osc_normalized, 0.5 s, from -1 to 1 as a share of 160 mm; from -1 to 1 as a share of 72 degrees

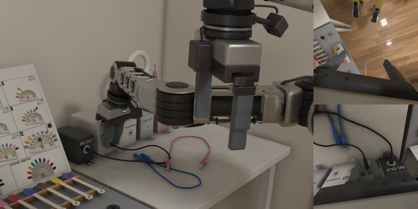R 417 -584 50, 11 -16 -98, 82 57 0, 28. L 399 62 338, 0 0 -100, 0 100 0, 110. Base. Camera 658 614 555, -28 -91 -31, -96 28 5

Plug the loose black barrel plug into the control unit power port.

[-0.352, 0.142, 0.122, 0.001, 0.003, -0.100, 0.28, 0.000, 0.000, 0.000, 0.000, 0.000, 0.000, -1.00, 0.000, 0.000, 0.000]
